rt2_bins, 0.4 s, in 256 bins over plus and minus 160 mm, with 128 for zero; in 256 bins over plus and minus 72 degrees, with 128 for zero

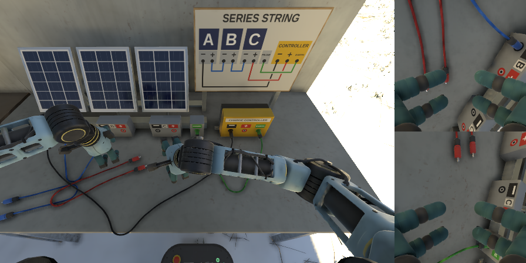R 398 88 982, 43 41 -81, 79 27 55, 31, tips 19 -23 109, 19 23 109, -19 23 109, -19 -23 109. L 436 300 984, 30 6 -95, 86 42 30, 30, tips 19 23 109, 19 -23 109, -19 -23 109, -19 23 109. Base. Head 0 51. Camera 130 -3 1459, 63 0 -78, 0 -100 0

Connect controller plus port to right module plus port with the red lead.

0 128 130 128 128 128 128 185 128 128 128 128 128 128 128 128 128 128 128 128 128 130 127 128 128 128 186 128 128 128 128 128 128 128 128 128 128 128 128 130 203 128 128 128
